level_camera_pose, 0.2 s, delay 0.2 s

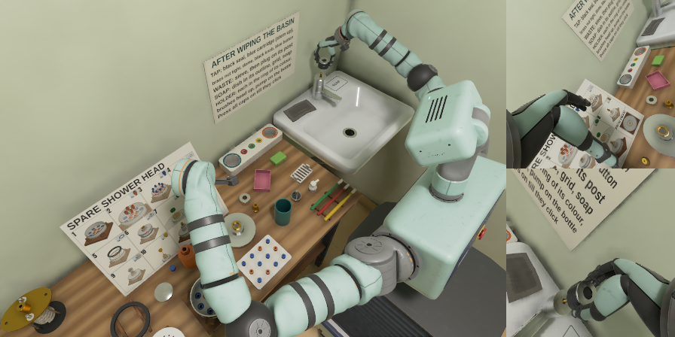R 255 718 1068, 0 100 1, -81 0 59, 37, tips 12 10 105, 20 60 105, 5 59 105. L -159 655 429, 0 100 0, 40 0 -91, 81, tips 13 10 103, 18 -89 104, 3 -90 105. Base. Camera 968, -3 80 60, 100 4 0
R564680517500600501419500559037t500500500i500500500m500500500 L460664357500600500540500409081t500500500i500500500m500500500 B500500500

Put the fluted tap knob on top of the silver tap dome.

R563683518501600500419501559022t501521497i499491498m500489496
